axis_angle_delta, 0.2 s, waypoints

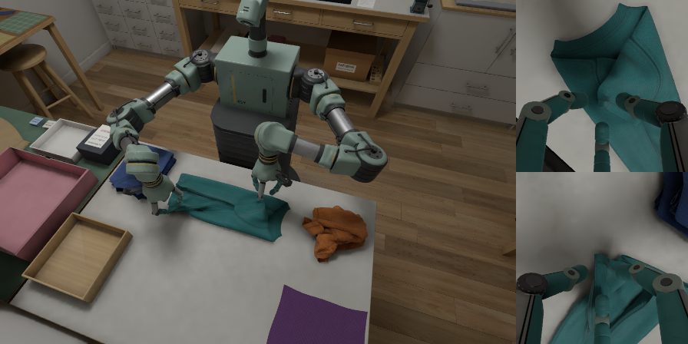R 547 -164 57, -3 0 -100, -100 1 3, 38, tips 0 -27 146, 23 13 147, -23 14 146. L 417 143 76, 21 -1 -98, 98 -1 21, 37, tips 0 27 147, 23 -13 147, -23 -13 147. Base. Camera 885 267 863, -56 -17 -81, -29 96 0

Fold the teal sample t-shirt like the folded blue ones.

right position: 0.4 0.1 -1.3; rotation: -0.02 1.00 0.00 7.4; gripper: 3.8; thumb: 0.0 0.0 0.0; index: 0.0 0.0 0.0; middle: 0.0 0.0 0.0
left position: 0.0 0.0 0.0; gripper: 3.7; thumb: 0.0 -0.1 0.0; index: 0.0 0.0 0.0; middle: 0.0 0.0 0.0
base: 0.0 0.0 0.0
